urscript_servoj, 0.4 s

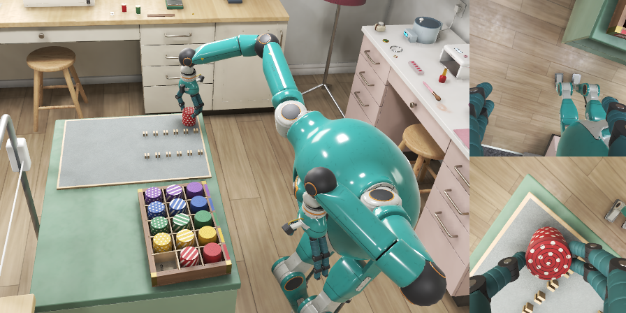R joints 96 131 -96 88 -65 73 36, 274 -682 74, -1 2 -100, -46 89 2, 47, tips 0 -32 145, 12 32 147, -12 32 147. L joints 117 94 -48 130 -53 107 -18, 330 251 247, -1 -1 -100, 0 -100 1, 126, tips 0 75 145, 12 -74 147, -12 -74 147. Torso joints 377. Base. Camera 915 924 1242, -37 -68 -63, -90 43 6
servoj([1.6784, 2.2875, -1.6842, 1.5306, -1.1265, 1.2750, 0.6277]) # right
rq_move(159) # right
set_thumb([0.000, -0.032, 0.145]) # right
set_index([0.012, 0.032, 0.147]) # right
set_middle([-0.012, 0.032, 0.147]) # right
servoj([2.0408, 1.6412, -0.8316, 2.2695, -0.9202, 1.8624, -0.3069]) # left
rq_move(0) # left
set_thumb([0.000, 0.075, 0.145]) # left
set_index([0.012, -0.074, 0.147]) # left
set_middle([-0.012, -0.074, 0.147]) # left
set_torso([0.377])
set_base([0.000, 0.000, 0.0000])

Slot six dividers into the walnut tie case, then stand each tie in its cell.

servoj([1.7076, 2.3230, -1.5046, 1.5204, -1.1588, 1.4807, 0.6732]) # right
rq_move(190) # right
set_thumb([0.000, -0.017, 0.142]) # right
set_index([0.012, 0.019, 0.144]) # right
set_middle([-0.012, 0.018, 0.144]) # right
servoj([2.0373, 1.6423, -0.8331, 2.2706, -0.9225, 1.8598, -0.3091]) # left
set_torso([0.378])
